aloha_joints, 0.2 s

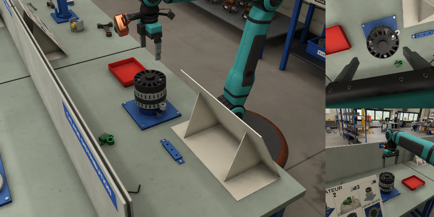R joints -9 -16 102 0 94 -4, 480 67 287, 0 0 -100, -22 98 0, 110. Base. Camera 765 1186 894, -23 -76 -61, -96 29 -1
[-0.157, -0.279, 1.772, 0.004, 1.648, -0.063, 1.00, 0.000, 0.000, 0.000]

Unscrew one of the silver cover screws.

[-0.146, -0.283, 1.794, 0.004, 1.631, 0.153, 0.68, 0.000, 0.000, 0.000]
